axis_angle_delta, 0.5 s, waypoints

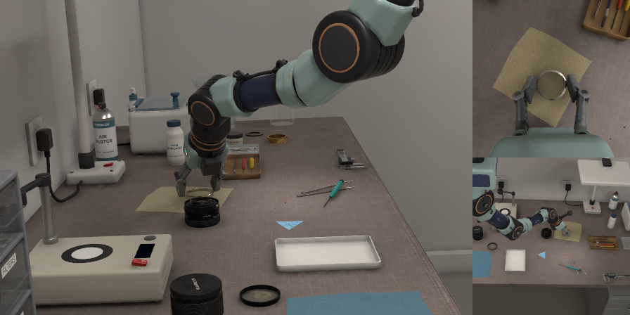R 401 -455 32, 21 -57 -79, -94 -35 0, 57. Base. Camera 280 870 421, 3 -97 -25, -100 -2 -5

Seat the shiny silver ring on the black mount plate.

position: -0.8 7.5 4.5; rotation: 0.60 -0.25 -0.76 0.1; gripper: 5.1
base: 0.0 0.0 0.0
